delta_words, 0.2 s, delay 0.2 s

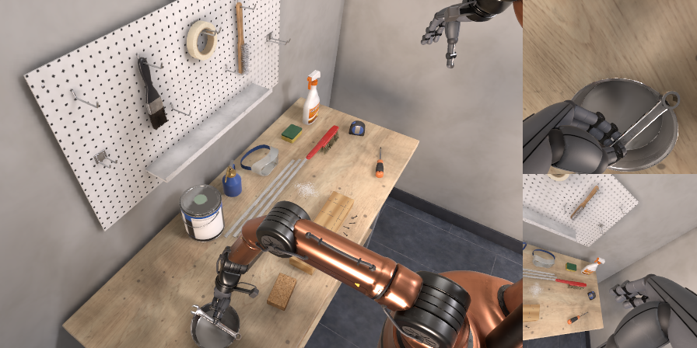R 362 392 730, 0 100 0, -19 0 98, 81, tips 13 -10 103, 18 89 104, 3 90 105, -11 90 102. L -145 1117 471, -36 48 -80, 8 -84 -54, 0, tips 13 -36 103, 19 -49 105, 5 -48 105, -8 -34 51. Camera 1190, -1 72 69, 100 1 0

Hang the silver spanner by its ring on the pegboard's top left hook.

R right 1 tipaway 0 L right 3 up 16 near 1 tipaway 0t502485493i499509497m499510495r500500498
